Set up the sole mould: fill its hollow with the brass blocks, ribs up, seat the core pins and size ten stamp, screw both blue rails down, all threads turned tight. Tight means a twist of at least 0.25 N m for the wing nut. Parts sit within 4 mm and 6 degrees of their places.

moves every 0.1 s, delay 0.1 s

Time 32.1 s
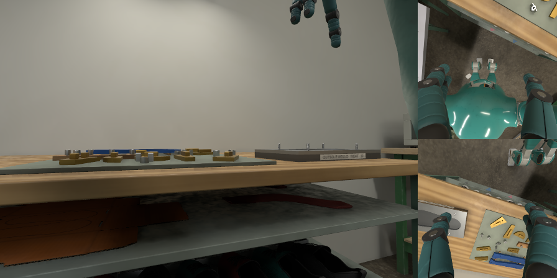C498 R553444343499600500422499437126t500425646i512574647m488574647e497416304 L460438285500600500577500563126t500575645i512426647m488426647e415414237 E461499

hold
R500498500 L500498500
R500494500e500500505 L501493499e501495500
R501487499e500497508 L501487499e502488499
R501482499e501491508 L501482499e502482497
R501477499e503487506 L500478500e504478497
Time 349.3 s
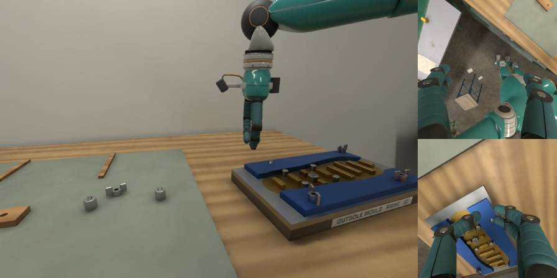C516 R517529353500600501503499600022t500480645i512519647m488518647e585467331 L404437203500600500569500572126t500575645i512426647m488426647e419414140 E454516

R435501482499482500500e445522518
R435501481500482500500e442515513
R435500481500481500500
R435500481500481501500
R438501482500482501500
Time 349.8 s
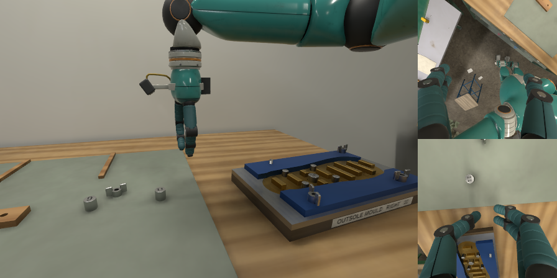C516 R482529343500600500468500595022t500480645i512519647m488518647e553477337 L404437203500600500569500572126t500575645i512426647m488426647e419414140 E454516

R444502484501484500500
R453506487501486500500
R465517490500490501500
R476525493500493501500
R488524496
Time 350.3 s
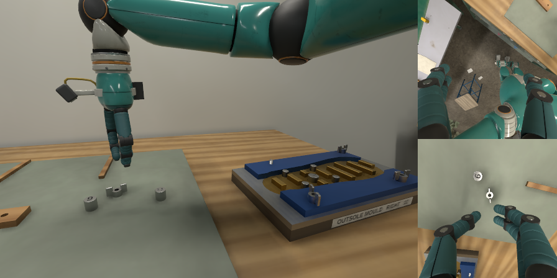C516 R457534336500600500446500584022t500480645i512519647m488518647e531483333 L404437203500600500569500572126t500575645i512426647m488426647e419414140 E454516

R496517499
R500509500
hold
R500500500500499500500
hold
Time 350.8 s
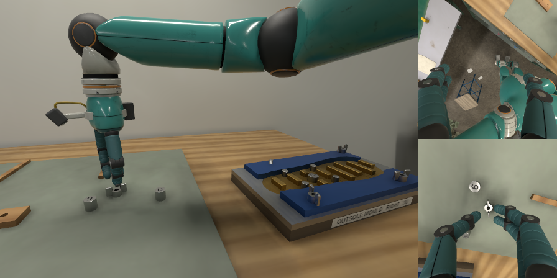C516 R455541335500600500444500583022t500480645i512519647m488518647e530485332 L404437203500600500569500572126t500575645i512426647m488426647e419414140 E454516

R500500500500500500500
hold
hold
R500504501500503500500
R500508501500506500500
R500513500500506500500
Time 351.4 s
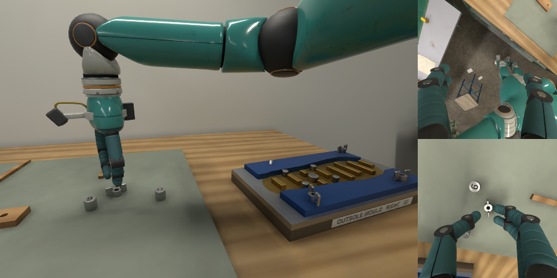C516 R455541335499600500445500583022t500480645i512519647m488518647e530485332 L404437203500600500569500572126t500575645i512426647m488426647e419414140 E454516

R500514500
R500514500
R500510500e500501500
R500506500
hold
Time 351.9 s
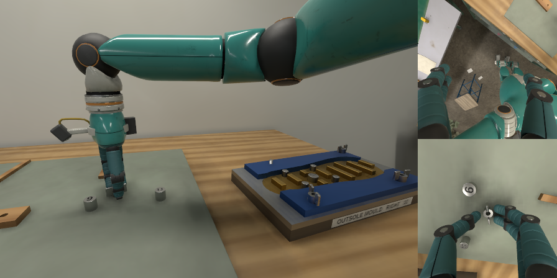C516 R455548335500600500449500586022t500480645i512519647m488518647e530488331 L404437203500600500569500572126t500575645i512426647m488426647e419414140 E454516

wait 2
Rt500505500i500495500m500494500
hold
Rt500505500i500495500
Rt500503499i500497499m500497499
Rt500510496i500492497m500492497
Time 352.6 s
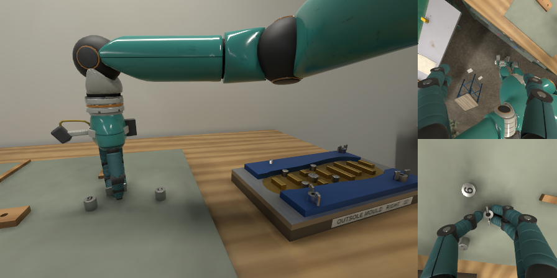C516 R455548335500600500449500586013t500484646i512515647m488513647e530488331 L404437203500600500569500572126t500575645i512426647m488426647e419414140 E454516

Rt500512495i500490496m500490496
R500496500t500512495
R500489500i500490496
R499478500t500508497i500491497m500495498
R500467500t500506498i500493498m500497499
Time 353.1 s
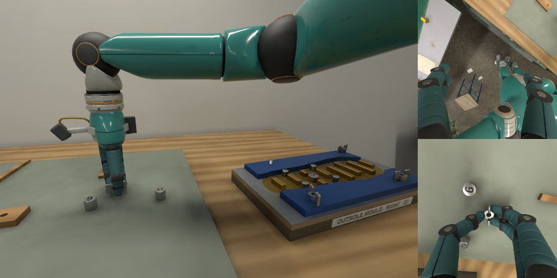C516 R455545335499600500449500586007t500488644i512514646m488510646e530486332 L404437203500600500569500572126t500575645i512426647m488426647e419414140 E454516

R506463502500498500500
R514468504500494500500t500506498
R525479508500489499500t500505498m500497499
R536490511499484500500i500494498m500498499
R547498514499480500500
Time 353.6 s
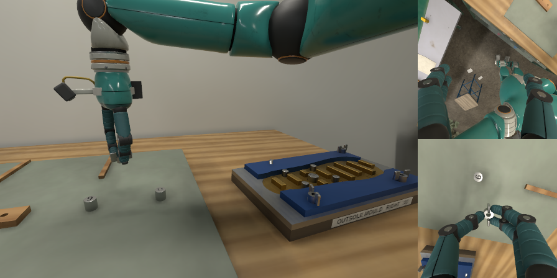C516 R460530337499600500442499581008t500487645i512514646m488510646e535479334 L404437203500600500569500572126t500575645i512426647m488426647e419414140 E454516

R557500517500476499500t500505498
R562500519500473499500e560486502
R565500519499472500500t500506498i500493498m500497499
R565500520499471500500t500507497i500493497m500496498
R564499520500471500500i500492497
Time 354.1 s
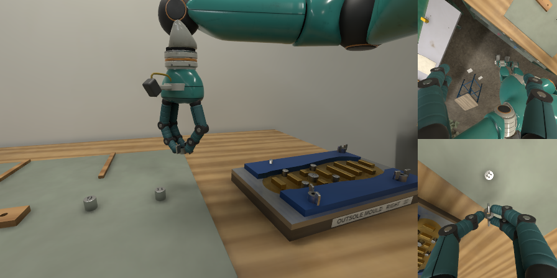C516 R491530346499600500412500548009t500487645i512514647m488510646e565474336 L404437203501600500569500572126t500575645i512426647m488426647e419414140 E454516

R564500519500472499500m500496499
R564500519500472499500t500508497i500492497m500496499
R558499518500474499500i500491497m500495499
R548499515500478499500
R534501510500484500500m500496498
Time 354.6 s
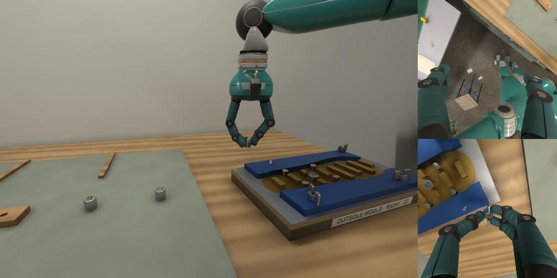C516 R527529358500600500400500495008t500487645i512514646m488510646e595459325 L404436203500600500569500572126t500575645i512426647m488426647e419414140 E454516

R520503506500491500500t500506498i500493498m500498499
R510503503500496499500t500504499i500495498m500499500
Rm500499500
Rt500504499
Ri500495498
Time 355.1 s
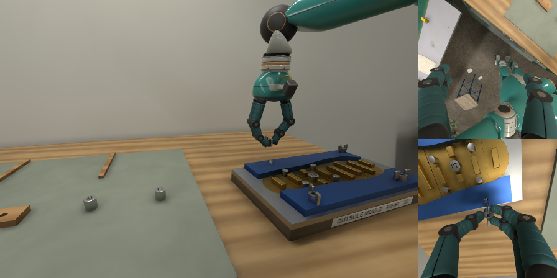C516 R534530360500600500402500482009t500486645i512514647m488511646e597456323 L404436203500600500569500572126t500575645i512426647m488426647e419414140 E454516

Rt500503499i500496499m500499500
hold
Rt500502499i500497499m500500499
hold
hold
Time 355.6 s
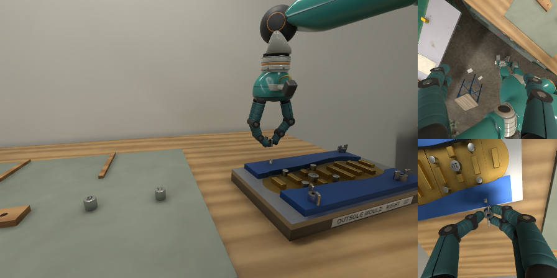C516 R534530360500600500402500483009t500486645i512514647m488511647e597456323 L404436203500600500569500572126t500575645i512426647m488426647e419414140 E454516

R502507497
R503513494t500504498i500495498m500498500
R505515493t500505498i500494498m500497500
R504513494t500506498
R502510497i500493498m500497499
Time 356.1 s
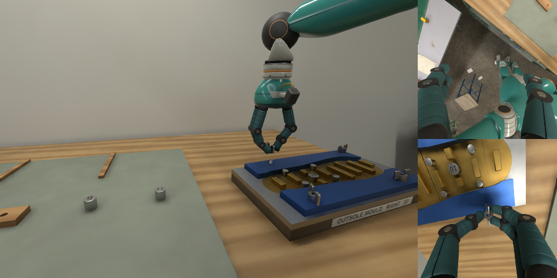C516 R536535358500600500402500483009t500486645i512514647m488511646e598456322 L404436203500600500569500572126t500575645i512426647m488426647e419414140 E454516

R500506500
R500504502t500505498m500498499
R500503502t500504499i500495498m500499500
R500504501t500503499i500496498
R500505500
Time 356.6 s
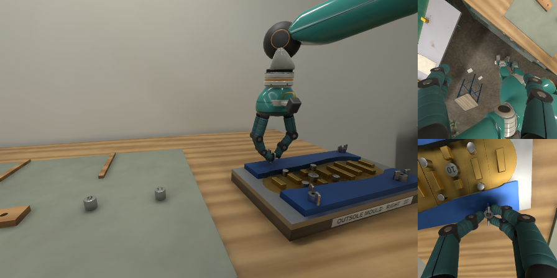C516 R536538358500600500401500483009t500486645i512514647m488510646e598457323 L404436203500600500569500572126t500575645i512426647m488426647e419414140 E454516

Rt500503499i500496499m500499500
hold
hold
R500502500500510501500
R501502500500523501500
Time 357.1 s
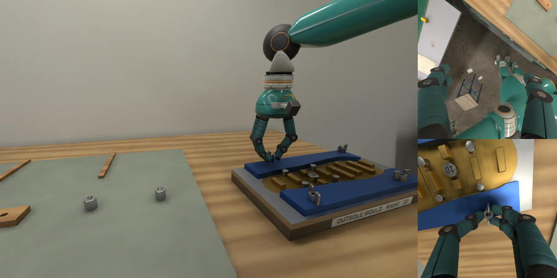C516 R536539358500600500401500484009t500486645i512514646m488510647e598458323 L404436203500600500569500572126t500575645i512426647m488426647e419414140 E454516

R501502500500534500500
R500503499500543500500i500497499m500499499
R500503499500549500500
R500502499500551500500t500503499
R500502499500552501500t500504499i500496499m500497499
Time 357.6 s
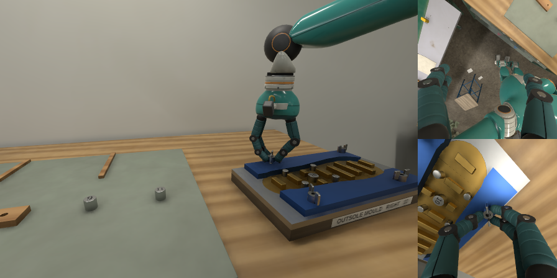C516 R536539358500600500416500554010t500486645i512513646m488511647e598458323 L404437203500600500569500572126t500575645i512426647m488426647e419414140 E454516

R499502499500553501500t500506498i500495499m500496499
R499501500500553500500t500507497i500495498
R499501500500551500500
R499501500500544501500t500506498i500496499
R499501500500534501500
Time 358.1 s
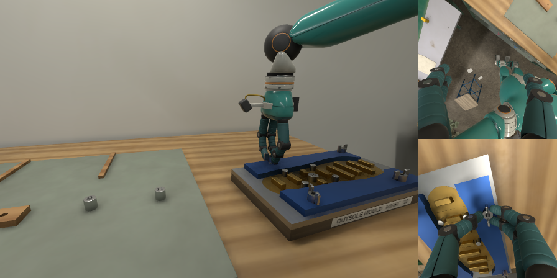C516 R536539357500600500493500600009t500485645i512512646m488510646e598458323 L404436203500600500569500572126t500575645i512426647m488426647e419414140 E454516

R499499501500520500500t500507498
R499497501
R499495501
R499494501t500506498m500498499
R499494501t500505498i500497499
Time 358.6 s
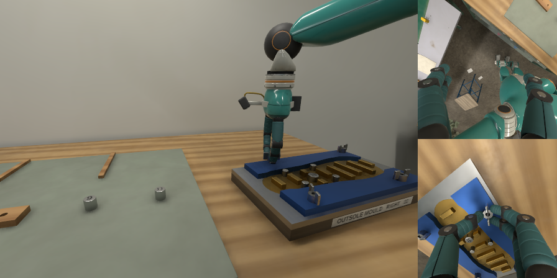C516 R536539357500600500517500599010t500485646i512513647m488511647e598457322 L404436203500600500569500572126t500575645i512426647m488426647e419414140 E454516

Rt500504498i500498499m500499499
Rt500503499i500499500
Rm500500499
Rt500503499i500499500m500499500
Rm500498500
hold
Rt500502500i500500499m500499500
Rt500501500
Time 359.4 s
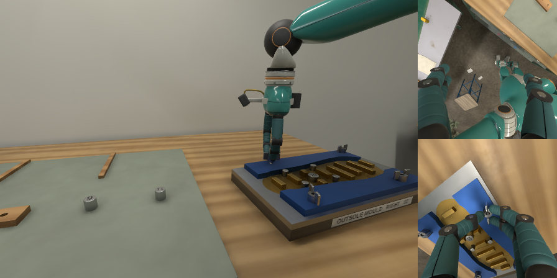C516 R536537357500600500517500599008t500486646i512511646m488511647e599457322 L404436203500600500569500572126t500575645i512426647m488426647e419414140 E454516

R500500500i500501500
R500498500t500499500m500501500
R500494500t500498500i500503501m500502500
R500490501t500496500i500504501m500504500
R498489504501495501500t500492500i500508501m500509500
R495491508502489502500t500485500i500516500m500517500
R492494513504482502500t500479500i500522500m500523500
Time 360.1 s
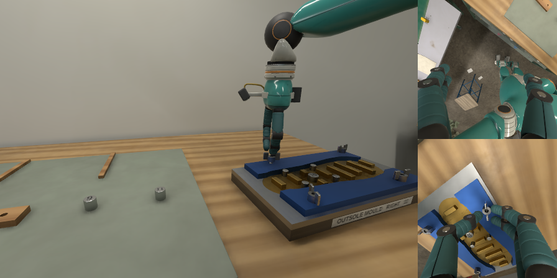C516 R536534358499600501514499599016t500482646i512515647m488515647e599455322 L404436203500600500569500572126t500575645i512426647m488426647e419414140 E454516

R489495518506475502500t500475500i500526500m500526500e495502504
R486495524507468503500t500473500i500527500m500527500
R483494527509463503500t500473500i500528500m500528500
R485495525509466502500t500473499i500525500m500525500
R487495521509471501500t500482500i500518500m500518500
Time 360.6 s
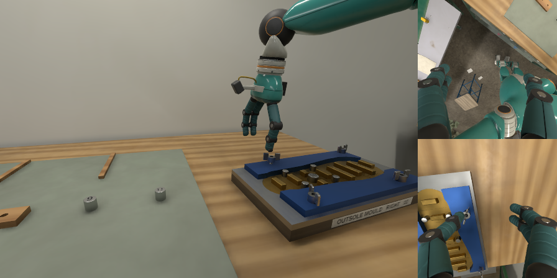C516 R529531368492599509465488593090t500445646i512552648m488552648e596458324 L404437203500600500569500572126t500575645i512426647m488426647e419414140 E454516

R491497515506480500500t500491500i500512499m500512499
R495498508504488500500t500495499i500507499m500507499
R498498504502494500500
hold
Rt500499500
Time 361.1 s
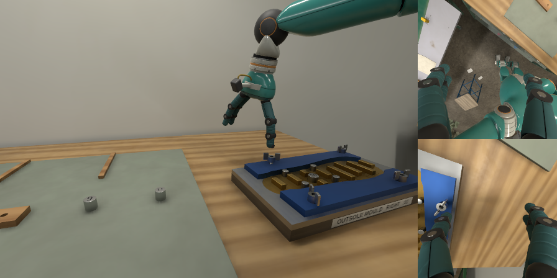C516 R524529376486598515437479575126t500425645i512574647m488574646e594460326 L404437203500600500569500572126t500575645i512426647m488426647e419414140 E454516

hold
hold
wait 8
R500507500
R500513500
R500516500
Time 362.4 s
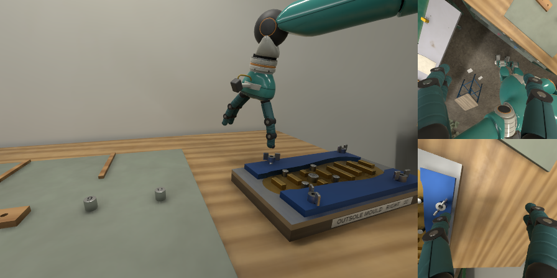C516 R524531376486598515437479575126t500425646i512574646m488574646e594461326 L404437203500600500569500572126t500575645i512426647m488426647e419414140 E454516

R501514500
R506510498
R511506495
R511503490
R507500487
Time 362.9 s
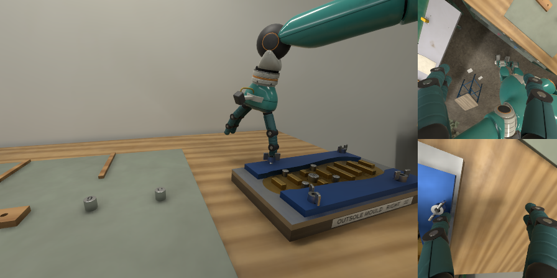C516 R527536375486598515437479575126t500425646i512574646m488574646e595461325 L404437203500600500569500572126t500575645i512426647m488426647e419414140 E454516

R501500485
R496500484
R490500486
R485500490t500498499
R482500495t500498499
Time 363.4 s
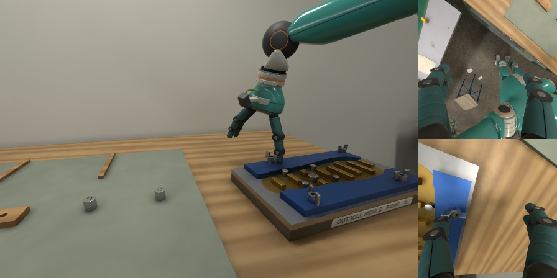C516 R527536368486598516437479575126t500425646i512574646m488574646e598458323 L404437203500600500569500572126t500575645i512426647m488426647e419414140 E454516

R482499501
R485499507t500501500
R488499512
R494499515t500504501
R500499517t500505502
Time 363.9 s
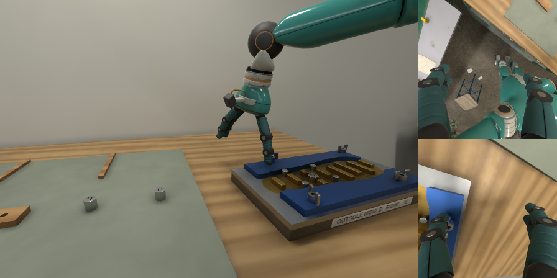C516 R520536369486598515437480575126t500421643i512574646m488574646e592464327 L404437203500600500569500572126t500575645i512426647m488426647e419414140 E454516

R506499516t500506503
R513500515
R518500511t500504502
R518500503t500501501
R516500496
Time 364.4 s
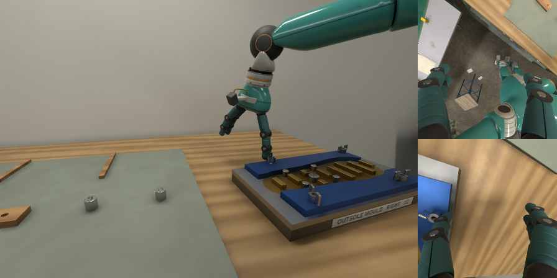C516 R524536375486598515438479576126t500429647i512574646m488574646e594463326 L404437203500600500569500572126t500575645i512426647m488426647e419414140 E454516

R513499491t500497499
R508500487t500496498
R503500484t500493497
R496500483t500492496
R489500485t500492496
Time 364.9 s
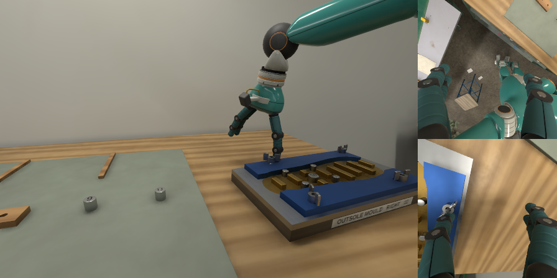C516 R529536371486598516437479575126t500429647i512574646m488574646e598458323 L404437203500600500569500572126t500575645i512426647m488426647e419414140 E454516

R485500490
R482500494
R482499501t500499500e491508507
R485499507t500501501
R489499512t500503502
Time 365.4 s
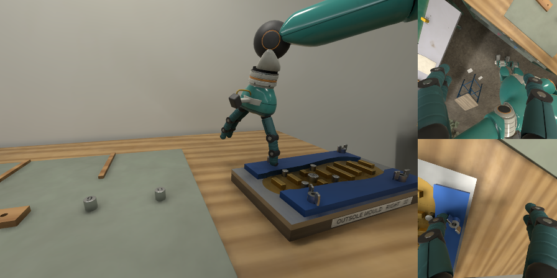C516 R521536367486598515437479575126t500419643i512574646m488574646e594462326 L404436203500600500569500572126t500575645i512426647m488426647e418414140 E454516

R493499515t500505503
R500499516t500507503
R506500516t500508504
R513500514t500507503
R519501511t500505502
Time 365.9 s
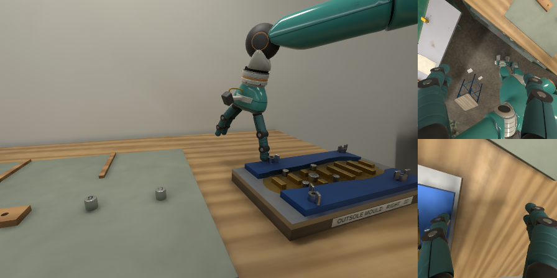C516 R520536373486598515438479576126t500423645i512574646m488574646e592464328 L404436203500600500569500572126t500575645i512426647m488426647e419414140 E454516

R518500503t500502500
R516500496t500498499
R513500490
R509500487t500495498
R503501484t500494498
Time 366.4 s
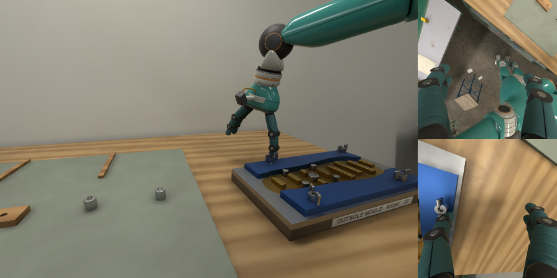C516 R528536373486598516437479575126t500430647i512574646m488574646e597459323 L404436203500600500569500572126t500575645i512426647m488426647e419414140 E454516

R496501483t500492497
R489500485t500493497
R485499489t500495498
R483499494
R482500500
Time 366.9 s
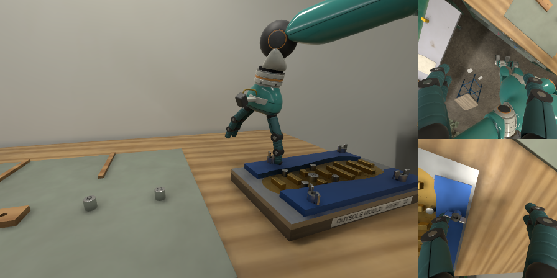C516 R526536367486598516437479575126t500422644i512574646m488574646e597459324 L404436203500600500569500572126t500575645i512426647m488426647e419414140 E454516

R485500507t500502500
R488500512t500503501
R494499515t500505502
R500499516t500506503
R506499516501500500500t500507503
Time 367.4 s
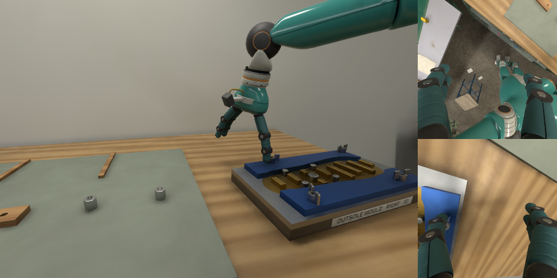C516 R519536370486598515437480575126t500419643i512574646m488574646e592464327 L404436203500600500569500572126t500575645i512426647m488426647e419414140 E454516

R513500514t500506503
R518500510t500505502
R518500503t500502501
R516500496t500499500
R513500491t500497499
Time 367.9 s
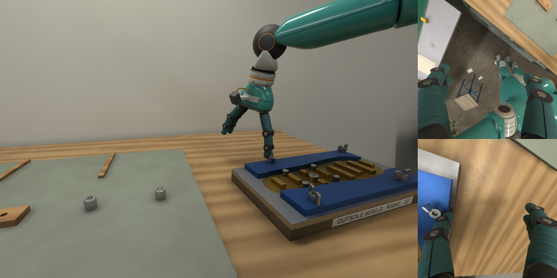C516 R526536375486598516438479575126t500429647i512574646m488574646e595461325 L404436203500600500569500572126t500575645i512426647m488426647e419414140 E454516

R508500487t500495498
R503501484t500494497
R497501483t500492497
R490500483t500492497
R485499488t500494497
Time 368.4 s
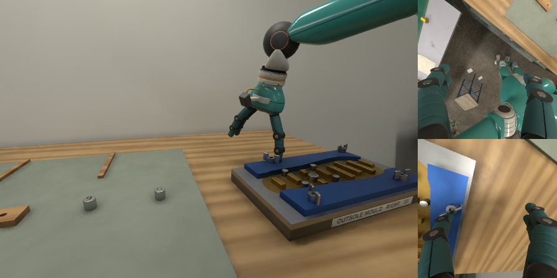C516 R528536369486598516437479575126t500426646i512574646m488574646e598458323 L404436203500600500569500572126t500575645i512426647m488426647e418414140 E454516

R482500494t500496498
R482500501t500499499
R485500506t500501501
R489500511t500503502
R493500514t500505503
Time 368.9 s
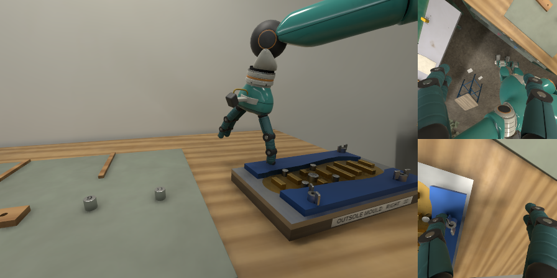C516 R521536368486598516437479575126t500419643i512574646m488574646e594463326 L404436203500600500569500572126t500575645i512426647m488426647e419414140 E454516

R500500516t500507503
R505499516t500509504
R506494511t500508503
R505488505t500506502
R504486497500499499500t500502501
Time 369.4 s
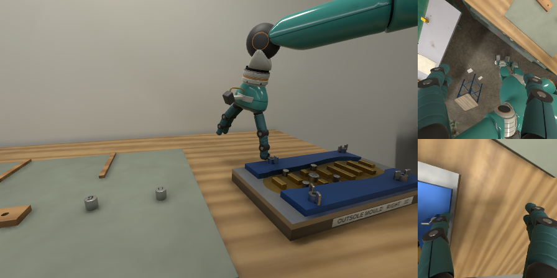C516 R521534374486598516438479575126t500427646i512574646m488574646e592464327 L404436203500600500569500572126t500575645i512426647m488426647e419414140 E454516

R505487494499499498500
R503492495t500498499
R501497498t500497499
R500500499499500500500
Rt500498499
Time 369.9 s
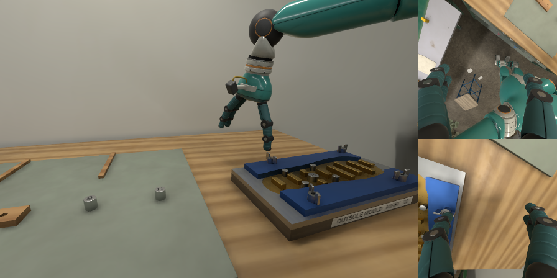C516 R522530372488598515437481575126t500427646i512574646m488574646e593462326 L404436203500600500569500572126t500575645i512426647m488426647e419414140 E454516

hold
hold
hold
R503501498
R511503490497500497500
R520504482494500495500
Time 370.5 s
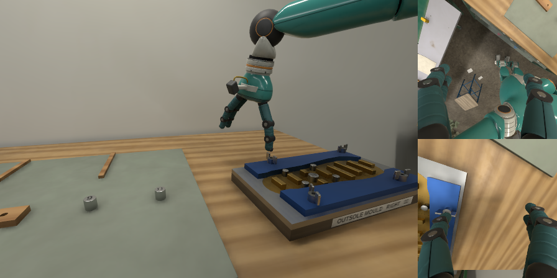C516 R524530370489599513437483575126t500425645i512574646m488574646e594461326 L404436203500600500569500572126t500575645i512426647m488426647e419414140 E454516

R527506475492499494500
R529506473492499493500
R523505479493499494500
R514503487495500497500
R507502493
